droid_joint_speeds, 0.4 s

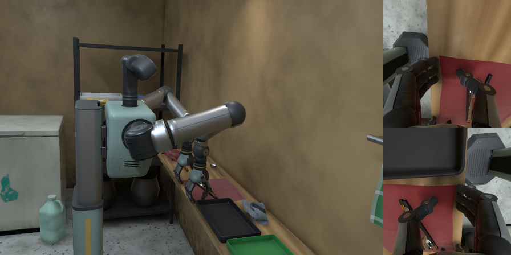R joints 109 5 -117 117 -59 6 18, 379 11 18, 0 0 -100, -100 -1 0, 35, tips 0 -27 145, 23 26 147, 0 26 147, -23 26 146. L joints 111 49 -125 133 -67 -3 -11, 381 232 18, 0 -1 -100, 100 1 0, 35, tips 0 27 145, 23 -26 146, 0 -26 146, -23 -25 146. Torso joints 711. Base. Camera -110 -1334 691, 30 93 -23, 95 -29 6

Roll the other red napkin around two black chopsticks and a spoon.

[0.00, 0.00, 0.00, -0.02, 0.00, 0.01, -0.02, 0.74, 0.000, 0.003, -0.001, 0.000, -0.004, 0.000, 0.000, -0.003, 0.000, 0.000, -0.003, 0.000, 0.00, -0.01, 0.00, -0.02, 0.00, 0.01, -0.01, 0.77, 0.000, -0.010, 0.001, 0.000, 0.010, 0.000, 0.000, 0.012, 0.000, 0.000, 0.011, -0.002, 0.000, 0.000, 0.000, 0.000]
